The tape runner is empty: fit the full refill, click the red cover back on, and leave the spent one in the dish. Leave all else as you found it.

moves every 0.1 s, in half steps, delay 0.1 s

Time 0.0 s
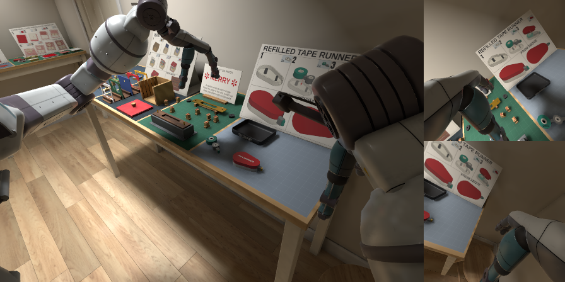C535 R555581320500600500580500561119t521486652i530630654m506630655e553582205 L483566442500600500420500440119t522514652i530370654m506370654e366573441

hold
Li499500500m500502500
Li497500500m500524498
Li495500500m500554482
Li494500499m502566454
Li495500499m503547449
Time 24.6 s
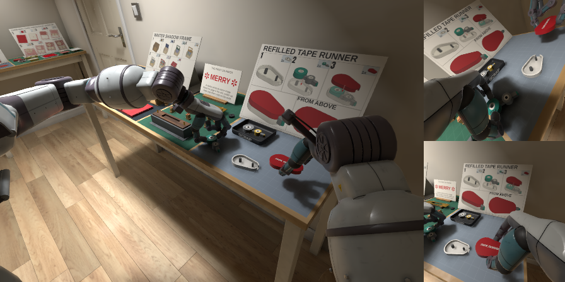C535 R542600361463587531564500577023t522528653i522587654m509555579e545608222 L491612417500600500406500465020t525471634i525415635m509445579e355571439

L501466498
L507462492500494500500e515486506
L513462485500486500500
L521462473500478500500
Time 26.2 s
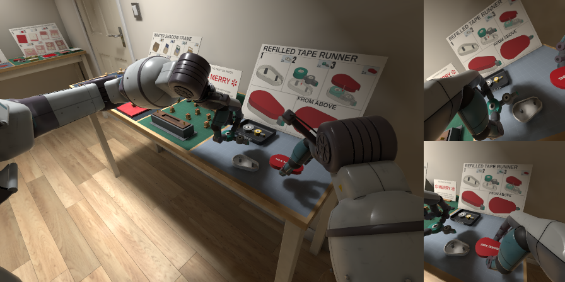C535 R542600361463587531564500577023t522528653i522587654m509555579e545609222 L506599397501600499442500418020t525471634i526416636m509444578e398575440

L501502496502498501500t501484494i503516493
Lt501489495i502512495
Lt500493497i501509497
L502500499i501509497
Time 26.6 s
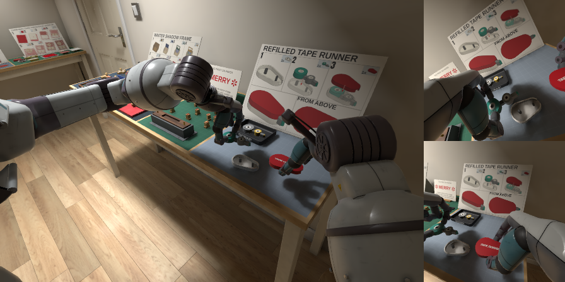C535 R542600361463587531564500577023t522528653i522587654m509555579e545609222 L506600397500600500442500418021t525471634i525415636m509444578e399575440

L507504492
L514512481
L523522463500502500500
L533528451
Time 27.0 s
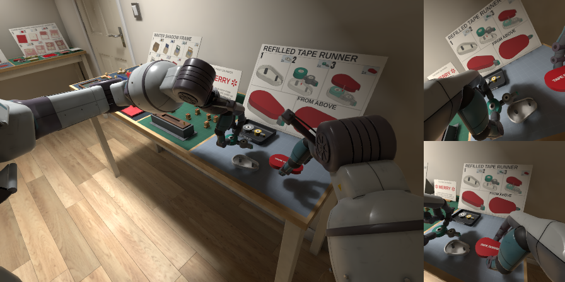C535 R542600361463587531564500577023t522528653i522587654m509555579e545609222 L510603391500600500442500419020t525471634i525415636m509444578e404577438

L529530459e544516486
L519526472
L508522486t500491496i502511496m500500501
L502520494t500493497i501509497
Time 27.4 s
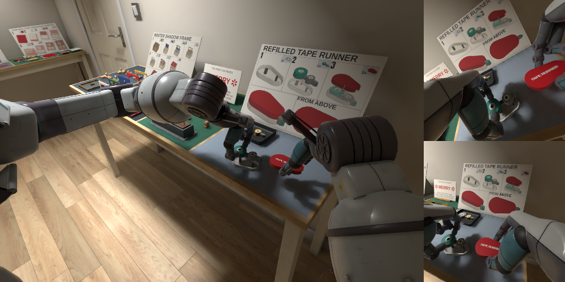C535 R542600361463587531564500577023t522528653i522587654m509555579e545609222 L513608386500600500442500419020t525471634i525416636m509444578e411580436

L500512500
hold
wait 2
L500502500
L500506500
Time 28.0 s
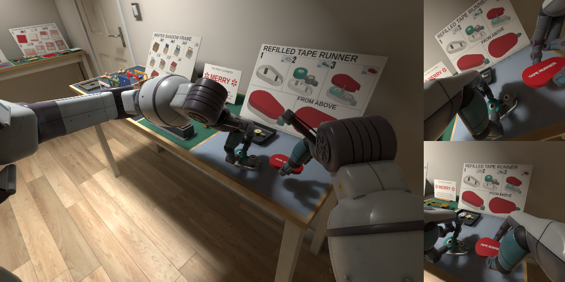C535 R542600361463587531564500577023t522528653i522587654m509555579e545609222 L513609386500600500442500419020t525471634i525415636m509444579e410581436

L498508499
L498508499500502500500
L500510500
L500510500
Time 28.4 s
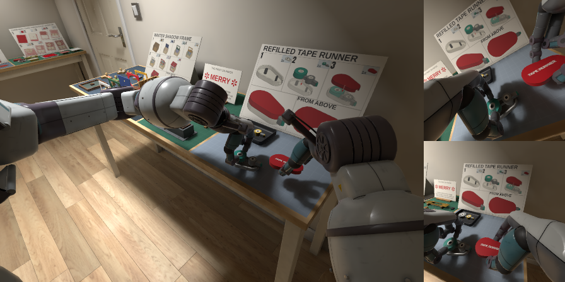C535 R542600361463587531564500577023t522528653i522587654m509555579e545609222 L513611386500600500441500419020t525471634i525415636m509444579e410582435

L500510500
L500510500
L500510500
L500510500
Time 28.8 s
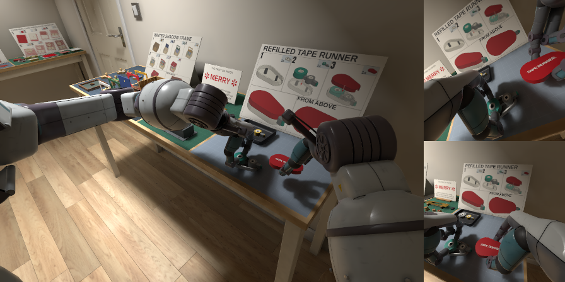C535 R542600361463587531564500577023t522528653i522587654m509555579e545609222 L513613386500600500441500419021t525471634i525415636m509444579e409583435

L500510500
L500508500
L500500500t500491496i502511496
hold
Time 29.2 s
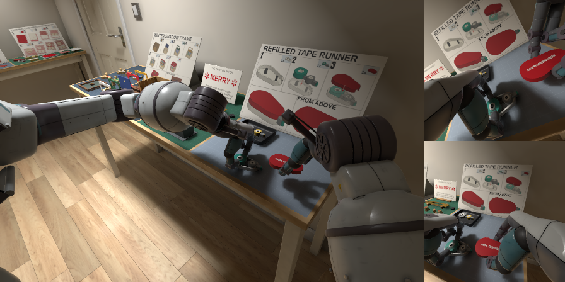C535 R542600361463587531564500577023t522528653i522587654m509555579e545609222 L513614386501600500441501419021t525471634i525415635m509444579e409584435

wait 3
L500500500
Lt500495498i501506498
Lt499500500i500501500
Lt500501500i500499500
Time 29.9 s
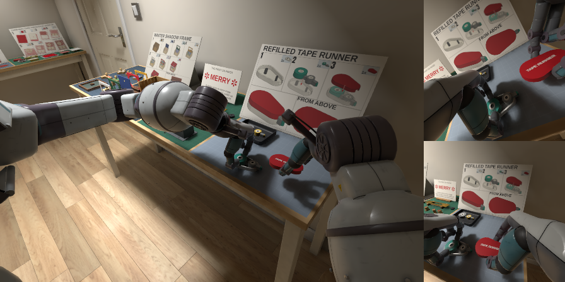C535 R542600361463587531564500577023t522528653i522587654m509555579e545609222 L513614386500600500441500419021t525471634i526415636m509444579e409584435

hold
Lt500501500i500499500
Lt500502500i500499500
Lt500503500i500498500
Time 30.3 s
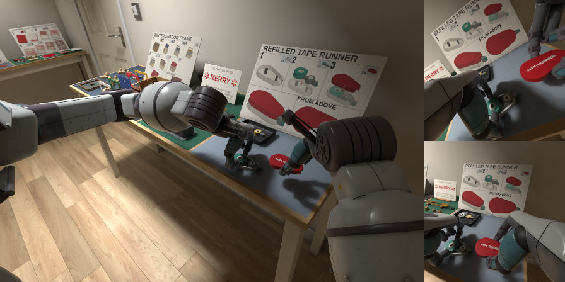C535 R542600361463587531564500577023t522528653i522587654m509555579e545609222 L513614386500600500441500419023t525472634i525414636m509444579e409584435

hold
L500492500t500500499i499498500
L499478502t500498500
L497470503497500497500t500498500m500501505
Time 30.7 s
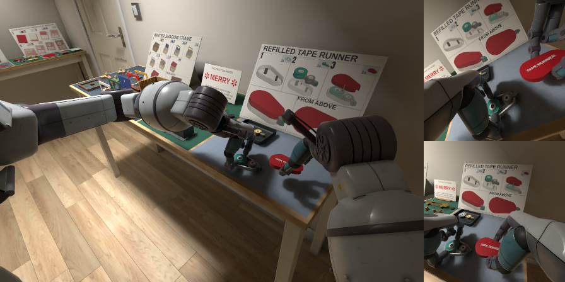C535 R542600361463587531564500577023t522528653i522587654m509555579e545609222 L513613386500600500441500419026t524474634i525412636m509444579e409583435

L489470507493500489500m500502509
R496504505500498500500 L481476513486500483500m500502509
R489510516500496500500 L473476519480500475500m500500507
R483516522500494500500 L470476523477500470500m500499505e392500514
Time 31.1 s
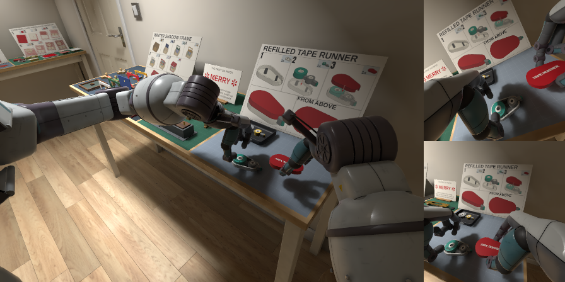C535 R542600362462587531563500577023t522528653i522587654m509555579e545609223 L511607388509599493441500419023t524473634i525411636m509446588e398583438

R482518524500492500500 L468476522477500470500
R489514517500494500500 L468476522477502470500m500500502
L471478521476502470500
R498502501 L476482518479500473500m500500501
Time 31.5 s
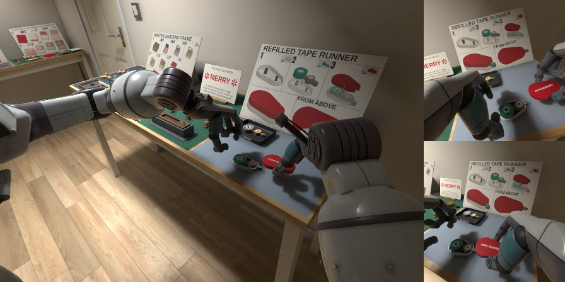C535 R539604366461587529560500580023t522528653i522587654m509555579e545611226 L505601392530593477440500420024t524473634i525411636m509446592e373582439

L481488513485500481500t500500499
L489494507491500489500
R502500501
L500500500
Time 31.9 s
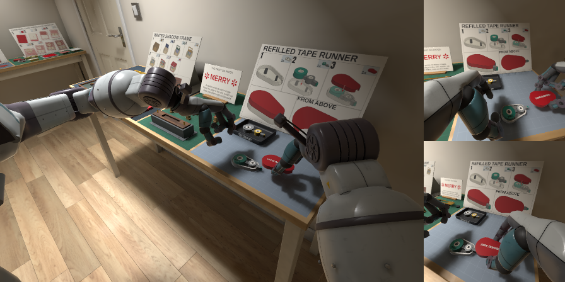C535 R539604366461587529560500580023t522528653i522587654m509555579e545611226 L502599394540586469440499420024t524472633i525411636m509446593e363581438

hold
hold
Lt504497502i500496502m500500501
Lt532481504i499475508m499501518
Lt555457494i504442503m497464555
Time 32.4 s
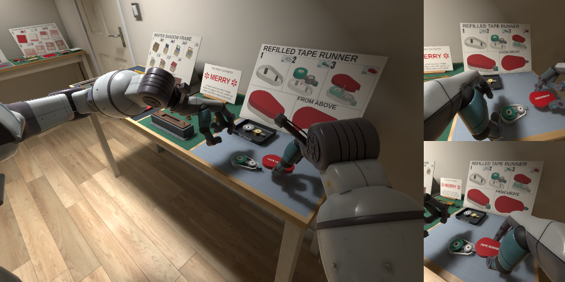C535 R539604366461587529560500580023t522528653i522587654m509555579e545611226 L502599394541586468440499420023t528471634i525408637m508446594e363581438

Lt555436476i505426486m497399552
Lt526428461i510446480m499376514
Lt493439461i510476485m501410481
L500500500t482464476i508490491
